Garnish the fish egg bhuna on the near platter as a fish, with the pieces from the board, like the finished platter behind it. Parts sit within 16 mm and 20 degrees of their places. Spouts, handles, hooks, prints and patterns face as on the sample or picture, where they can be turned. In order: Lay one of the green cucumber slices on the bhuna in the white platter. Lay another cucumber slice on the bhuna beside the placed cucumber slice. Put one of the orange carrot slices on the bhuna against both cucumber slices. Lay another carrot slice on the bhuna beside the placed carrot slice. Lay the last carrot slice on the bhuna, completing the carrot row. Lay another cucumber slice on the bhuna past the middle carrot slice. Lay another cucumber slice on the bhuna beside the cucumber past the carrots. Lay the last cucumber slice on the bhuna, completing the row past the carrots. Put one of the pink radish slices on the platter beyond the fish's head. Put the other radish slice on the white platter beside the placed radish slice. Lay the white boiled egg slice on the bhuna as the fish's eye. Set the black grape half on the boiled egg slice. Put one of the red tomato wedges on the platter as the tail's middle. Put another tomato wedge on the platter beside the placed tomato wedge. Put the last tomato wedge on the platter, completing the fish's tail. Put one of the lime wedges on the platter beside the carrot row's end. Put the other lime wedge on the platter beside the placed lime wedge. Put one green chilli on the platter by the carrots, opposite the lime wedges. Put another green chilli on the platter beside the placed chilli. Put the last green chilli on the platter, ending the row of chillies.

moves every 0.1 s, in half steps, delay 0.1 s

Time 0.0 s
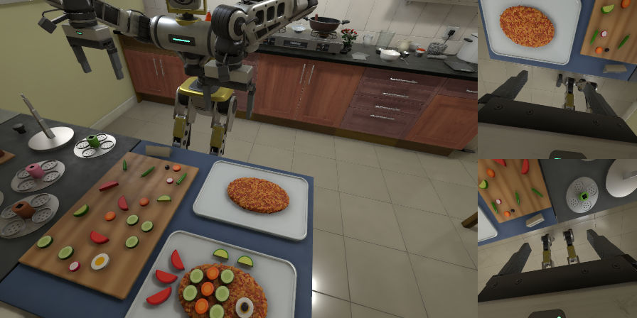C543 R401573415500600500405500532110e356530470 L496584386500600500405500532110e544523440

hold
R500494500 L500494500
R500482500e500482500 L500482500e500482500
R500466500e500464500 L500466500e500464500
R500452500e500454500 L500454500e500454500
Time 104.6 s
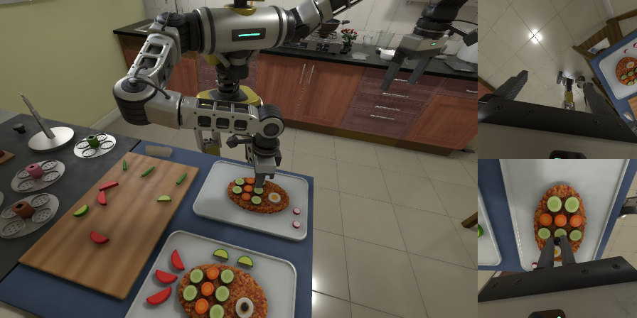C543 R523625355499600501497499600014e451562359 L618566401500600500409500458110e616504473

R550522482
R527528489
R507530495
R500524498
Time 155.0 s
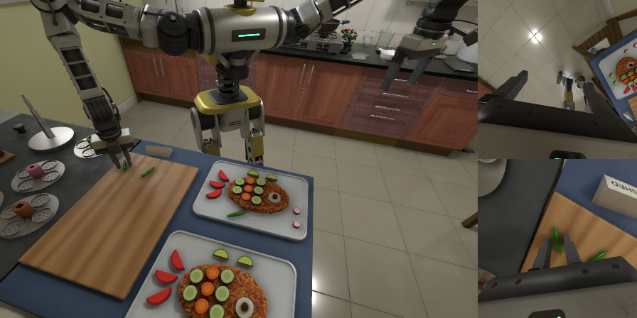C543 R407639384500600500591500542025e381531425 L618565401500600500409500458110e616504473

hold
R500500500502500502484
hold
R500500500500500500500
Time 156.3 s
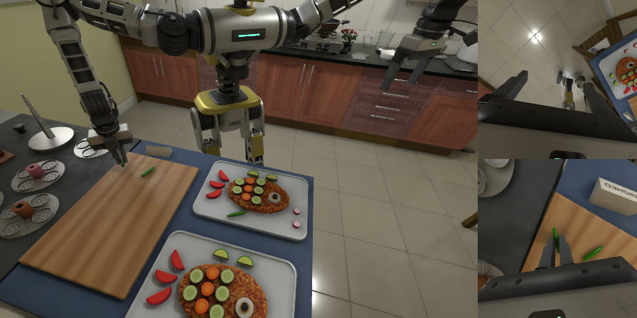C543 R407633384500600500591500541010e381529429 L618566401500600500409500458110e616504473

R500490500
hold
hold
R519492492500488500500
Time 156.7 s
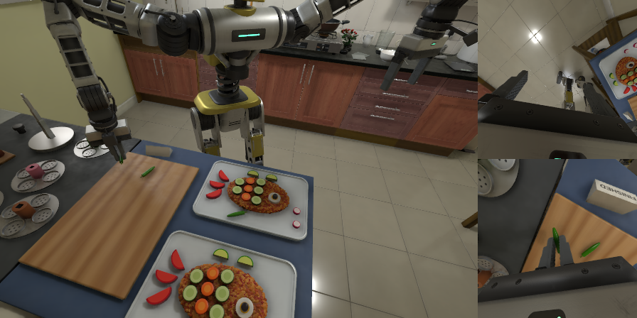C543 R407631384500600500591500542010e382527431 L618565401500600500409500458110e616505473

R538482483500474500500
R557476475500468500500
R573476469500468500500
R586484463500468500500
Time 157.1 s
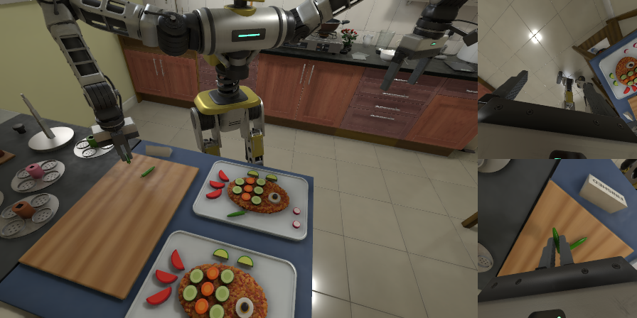C543 R417626380500600500582500558010e381529428 L618565401500600500409500458110e616505473

R594494458500470500500
R597498456500470498500
R599500456500470498500
R600500458500468500500
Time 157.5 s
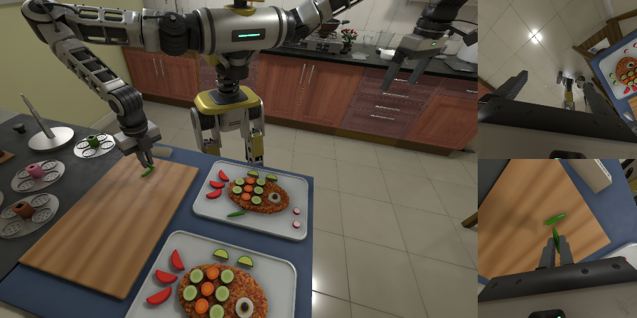C543 R437625371500600500566500575010e382538411 L618565401500600500409500458110e616505473

R598500458500468500500
R597500456500470500500
R597500456500470500500e564548412
R600500458498468498500
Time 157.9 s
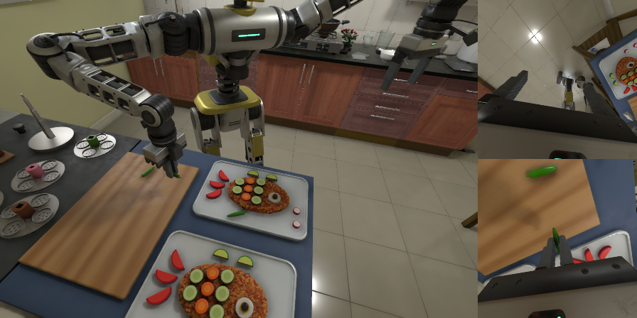C543 R459625362500600501547500588010e392552390 L618565401500600500409500458110e616504473

R598500458498468498500
R598500458500470500500
R597500456500470500500
R600500458500468500500
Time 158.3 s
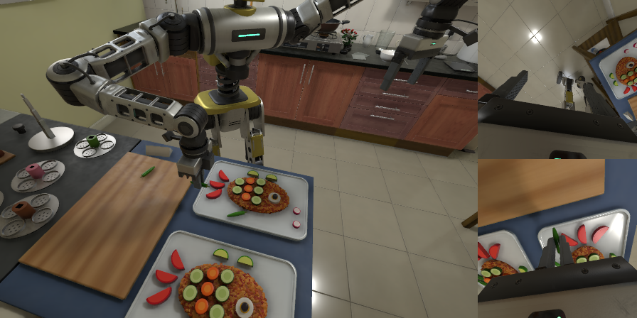C543 R480625352500600500525500597010e409560374 L618565401500600500409500458110e616504473

R598500458500468500500
R598502458500470498500
R596508458500470498500
R588520461498468498500
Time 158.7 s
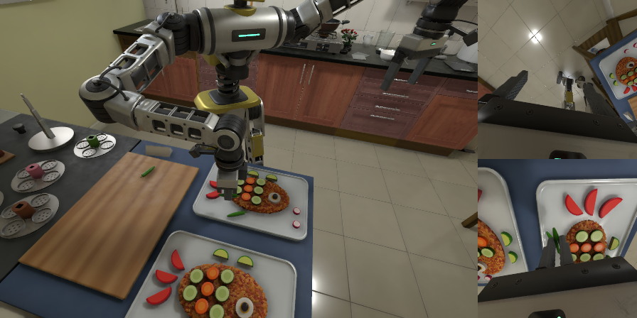C543 R501625343500600501502499600010e430565363 L618565401500600500409500458110e616504473

R575532467498468500500
R552544478498470500500
R533548486498472498500
R513546492500482498500
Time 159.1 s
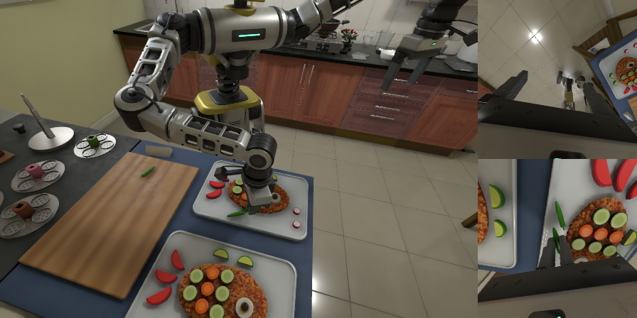C543 R516633337499600500478500598010e447568360 L618566401500600500409500458110e616504473

R504536498
R500524500
R500516500498500500506
hold
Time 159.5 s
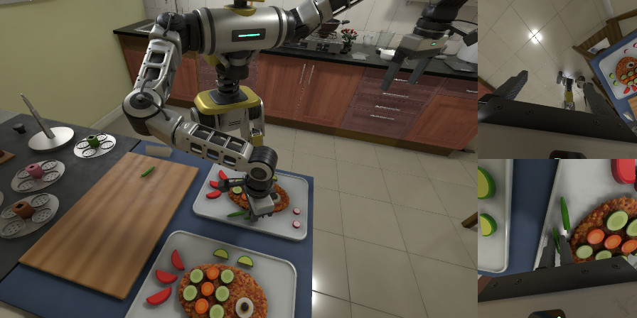C543 R517640336500600500473500596012e450571361 L618565401500600500409500458110e616504473

hold
hold
R500486500
R498470500500502500500
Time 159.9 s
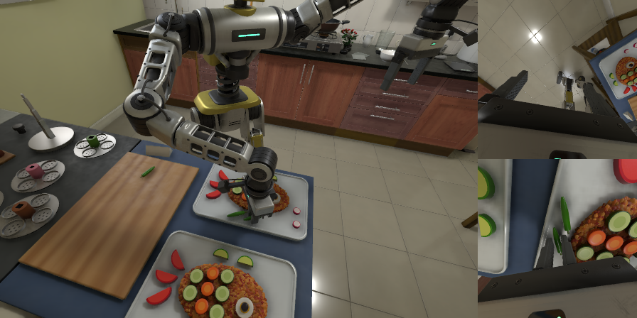C543 R517640336500600500473500596016e451571361 L618565401500600500409500458110e616504473

R489454505500518500500
R475448511502536500510
R454448520502552500500
R433458530500562500500
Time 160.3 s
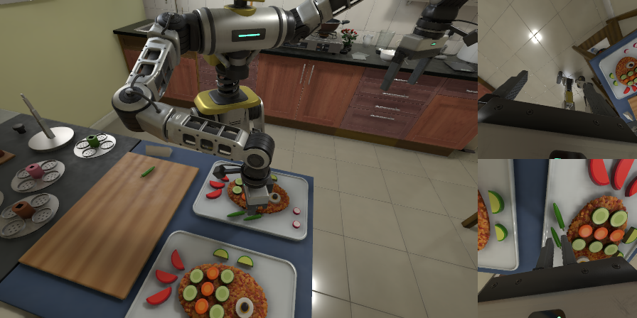C543 R513630338500600500491500600026e446568360 L618566401500600500409500458110e616505473

R418474540500566500500
R409488543500568500500
R405496544500568500500
R405500546502568500500
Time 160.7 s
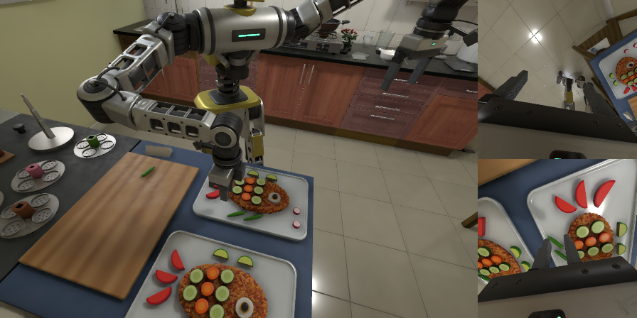C543 R495625346500600499540501592026e428565364 L618566401500600500409500458110e616505473

R405502546502568500500
R405502544502568502500
R405500544502568502500
R405500546500568500500
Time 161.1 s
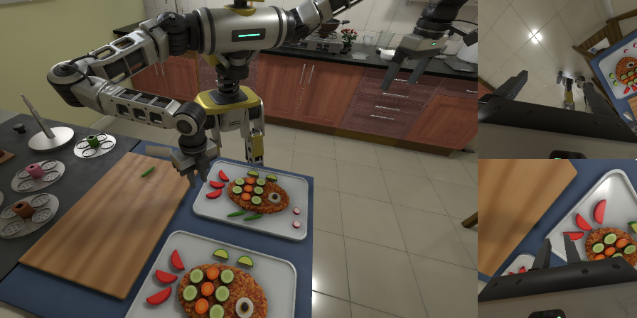C543 R474625356500600500580500561026e407562375 L618565401500600500409500458110e616505473

R405500546500568500500
R405500544502566500500
R405502544502566500500
R405504544500568502500
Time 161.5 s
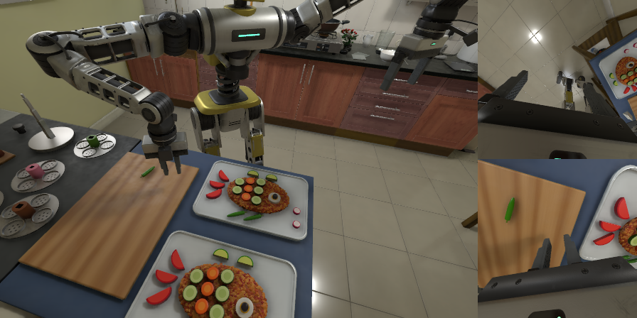C543 R453625366501600500599499514026e391551392 L618565401500600500409500458110e616505473

R410508541500568502500
R420514538502566500500e478452571
R437520530500556500500
R454522522500544500500
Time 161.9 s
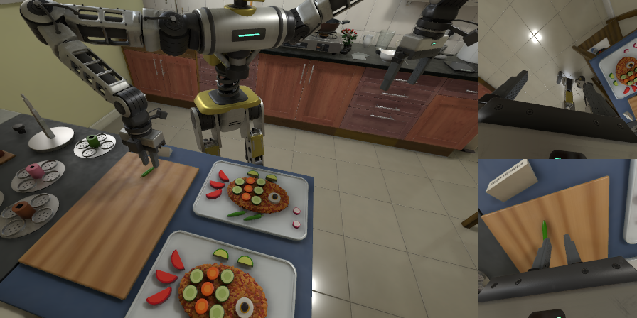C543 R435627375500600500594500465026e383538409 L618565401500600500409500458110e616504473

R471520514500528500500
R486516504500514502500
R496510500
R500504500
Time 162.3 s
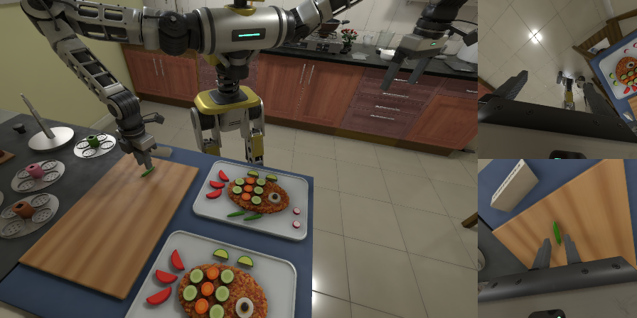C543 R429631377500600500585500448026e382535413 L618565401500600500409500458110e616504473

hold
hold
R502522500
R502544500
R500540500
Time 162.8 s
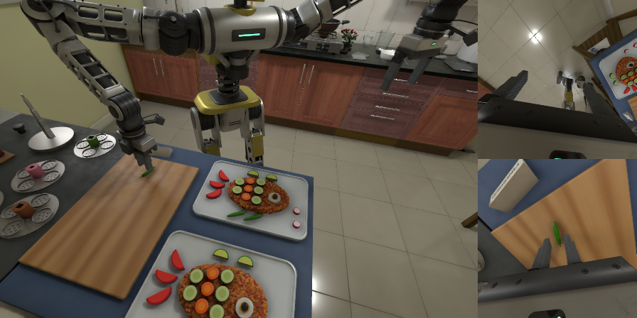C543 R430633377500600500586500448026e382536412 L618565401500600500409500458110e616504473

R498524500
R500510500
hold
hold
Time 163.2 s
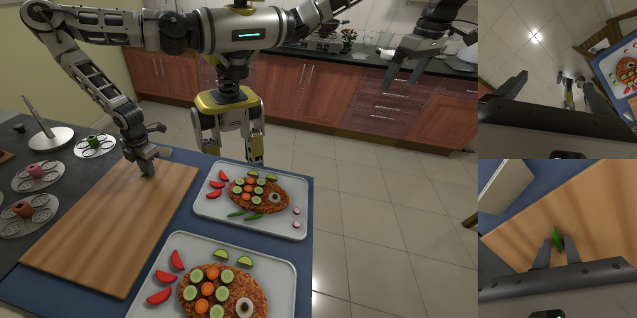C543 R429639377500600500586500448026e383539408 L618565401500600500409500458110e616504473

R500500500500500498483
hold
hold
hold
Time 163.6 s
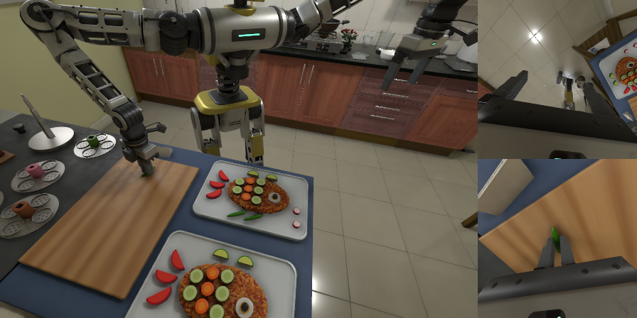C543 R430639377500600500586500448011e383539408 L618565401500600500409500458110e616504473

R500498500
R500488500
R500474500
R500462500
R500458500
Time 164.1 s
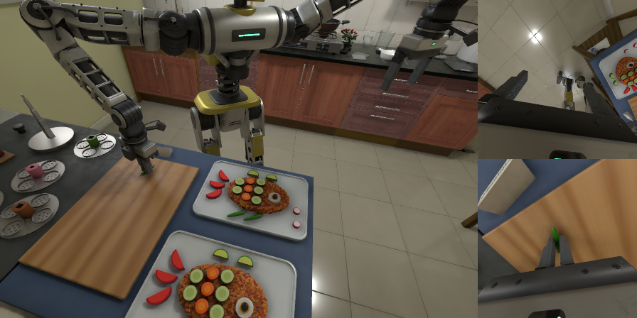C543 R429637377500600500586500448010e383537410 L618565401500600500409500458110e616504473

R500472500
R500490500
hold
hold
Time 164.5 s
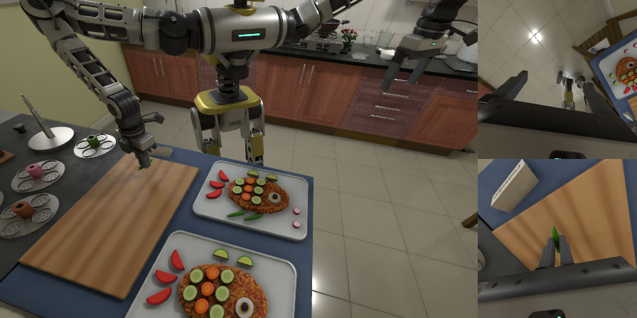C543 R430631377500600500586500449010e382535413 L618565401500600500409500458110e616504473

hold
R517490492500484500500
R538480483500464500500
R559476475500450502500
R573476467500442502500
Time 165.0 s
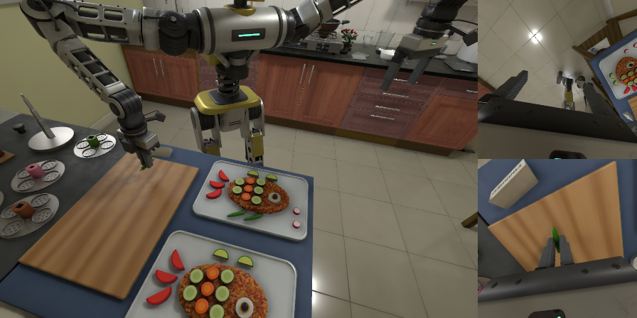C543 R433629375500600500592500460010e383536411 L618565401500600500409500458110e616504473

R584484462500438500500
R594492458500438500500
R597498456500438500500
R597500456500438498500
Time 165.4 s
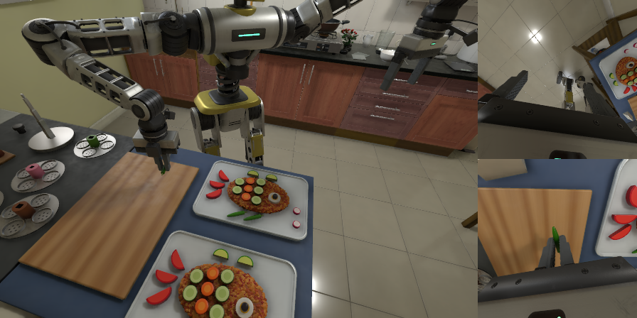C543 R451625367500600500600500504010e388549395 L618565401500600500409500458110e616504473

R597500456500438498500e571548421
R597500456500438500500e581540424
R599500456498438500500e584534431
R600500458498438498500
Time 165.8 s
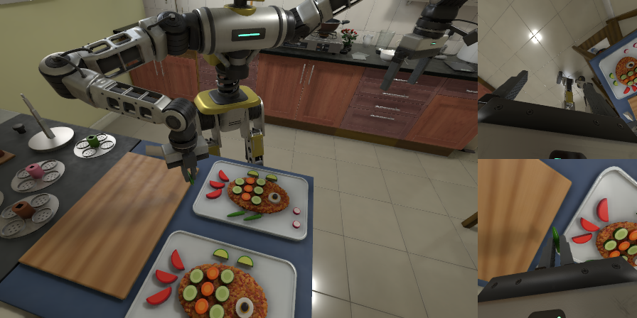C543 R472625358500600501587500549010e404560378 L618565401500600500409500458110e616504473

R598500458500438500500
R598500458500436500500
R597500456500436498500
R597500456500438498500
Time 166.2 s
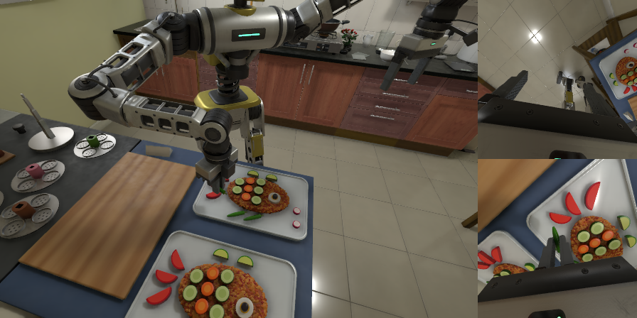C543 R494625348500600501555500584010e424566366 L618565401500600500409500458110e616504473

R597502456498438500500
R596508458498438500500
R586520461500438498500
R573532467500438498500
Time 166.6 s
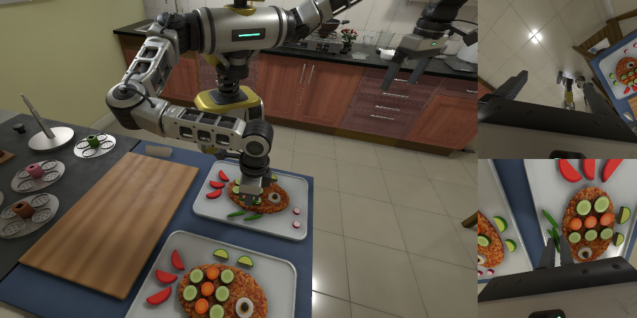C543 R515626339499600501511500599010e447566360 L618565401500600500409500458110e616504473

R551544476498448498500
R532548484498460498500
R515546490498478498500
R503536496
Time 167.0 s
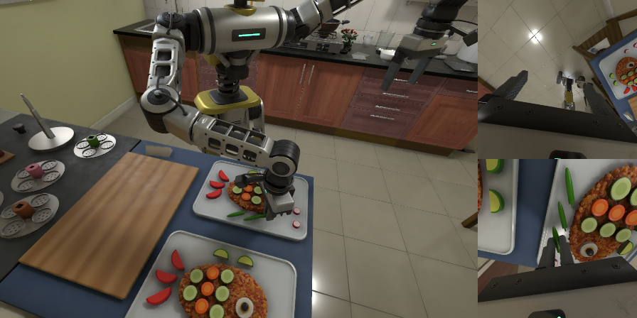C543 R527634334499600501472499596010e462569361 L618565401500600500409500458110e616504473

R500526500
R500516500500500500505
R500508500
hold
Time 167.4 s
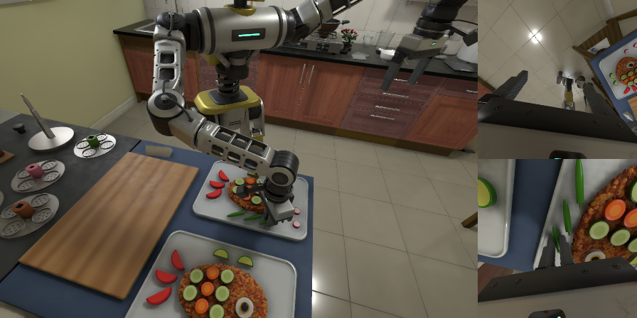C543 R528640333500600500469500595014e463571362 L618565401500600500409500458110e616504473

hold
hold
hold
R500484500
R498468500
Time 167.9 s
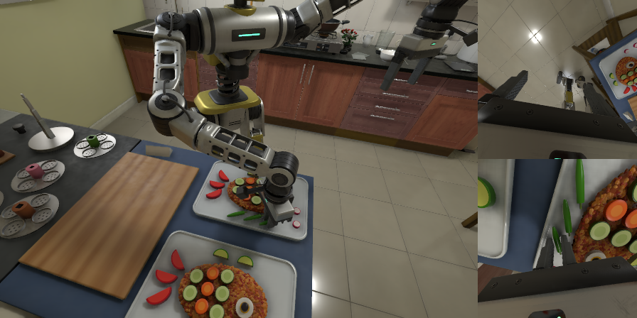C543 R528640333500600500469500595015e463571362 L618565401500600500409500458110e616504473

R494450501
R484440504500500500540
R463432512500500500540
R438430518502500500540
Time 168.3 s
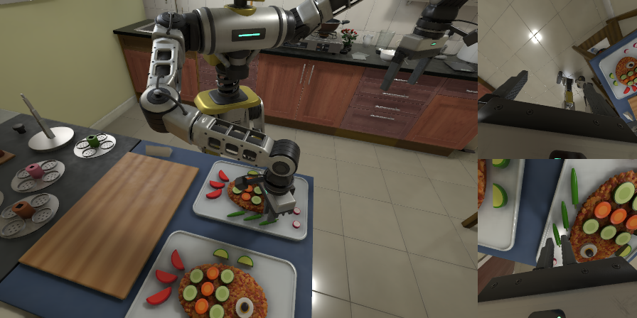C543 R526631334500600500469500595015e460567360 L618566401500600500409500458110e616504473

R414432524502500500540
R397436531500500500540
R382444536500500500540
R374452537
